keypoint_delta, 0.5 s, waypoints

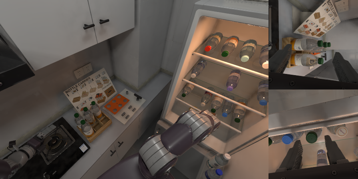R 567 765 487, 68 8 73, -73 -1 68, 52. L -489 681 303, 18 43 88, 50 -82 29, 94. Base. Head -36 46. Camera 1760, 0 72 69, 100 0 0

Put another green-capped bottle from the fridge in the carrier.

R534504530502502498503503499 L501500500 B500500500 E501500
